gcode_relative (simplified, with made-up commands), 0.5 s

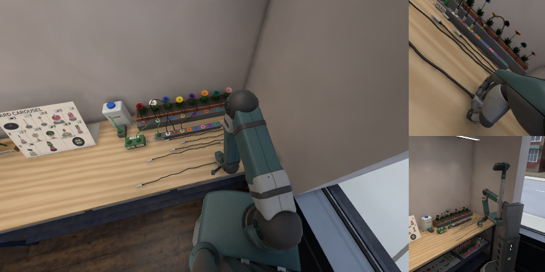R 393 164 -1, -1 2 -100, 92 38 0, 6, tips 17 32 107, 18 62 108, 6 43 74. Base. Head 10 57. Camera 9 185 893, 53 9 -84, 17 -99 0

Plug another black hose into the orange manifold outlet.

G91 G1 X-0.2 Y0.7 Z-3.6 A0.0 B0.0 C0.0 S3.8
M100 (thumb) -0.1 -1.5 -0.8
M100 (index) 0.7 -1.5 -0.9
M100 (middle) 0.0 -0.1 -2.1
